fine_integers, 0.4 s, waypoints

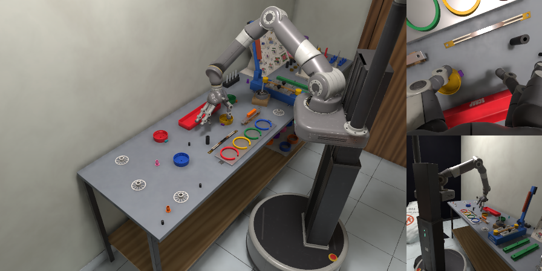R 537 -202 878, -13 20 -97, 79 62 2, 99, tips 0 -63 176, 30 125 157, 0 60 178, -30 125 157. Base. Camera 355 1282 1949, 14 -77 -62, -98 -18 0
53658,-20183,87751,-12797,-26356,-1785,9935,0,-6267,17576,3034,12505,15660,0,5997,17816,-3034,12506,15659,0,0,0

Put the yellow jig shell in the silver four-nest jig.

51585,-25981,87811,-12773,-26343,-1795,10019,0,-6351,17556,3034,12478,15597,0,6000,17805,-3034,12479,15595,0,0,-5
